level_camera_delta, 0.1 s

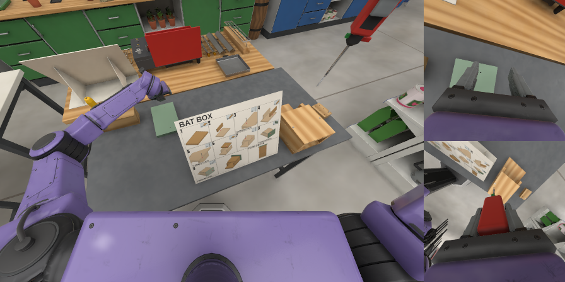R 346 111 387, 4 100 -3, 40 1 92, 46. L -257 528 583, -7 79 61, 92 -19 35, 66. Base. Head 0 60. Camera 636, 0 87 50, 100 0 0

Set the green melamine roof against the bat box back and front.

R500499499500500500490 L459539528494501515500 B500500500
